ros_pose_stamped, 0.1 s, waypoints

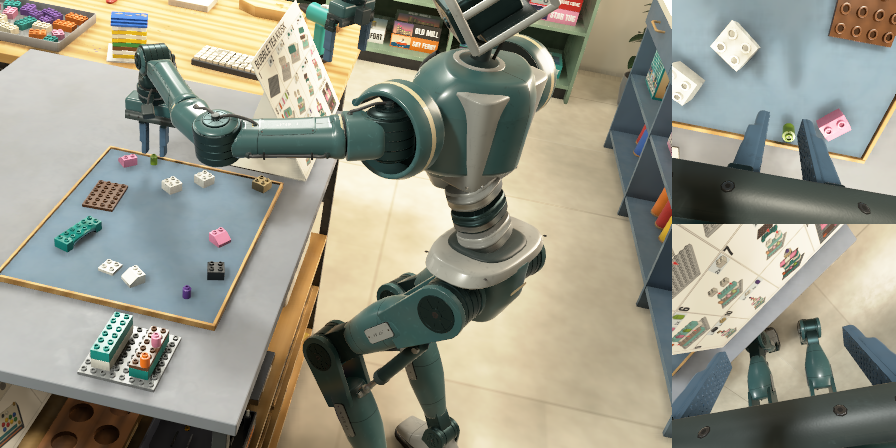R 411 -67 249, 0 0 -100, 0 -100 0, 110. L 550 370 65, -1 0 -100, 86 52 -1, 29. Base. Camera -687 1328 979, 49 -66 -57, -74 -66 13
right_pose: {position: {x: 0.4112, y: -0.0672, z: 0.2487}, orientation: {x: 1.000, y: 0.000, z: 0.000, w: 0.000}}
right_gripper: {position: 0.1100}
left_pose: {position: {x: 0.5504, y: 0.3704, z: 0.0653}, orientation: {x: -0.491, y: -0.871, z: 0.004, w: 0.005}}
left_gripper: {position: 0.0292}
base: {forward: 0.0000, left: 0.0000, turn_left: 0.000}

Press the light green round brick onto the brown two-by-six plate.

right_pose: {position: {x: 0.4110, y: -0.0672, z: 0.2486}, orientation: {x: 1.000, y: 0.000, z: 0.000, w: 0.000}}
left_pose: {position: {x: 0.5723, y: 0.3552, z: 0.0633}, orientation: {x: -0.489, y: -0.873, z: -0.002, w: 0.002}}
base: {forward: 0.0001, left: -0.0001, turn_left: 0.000}
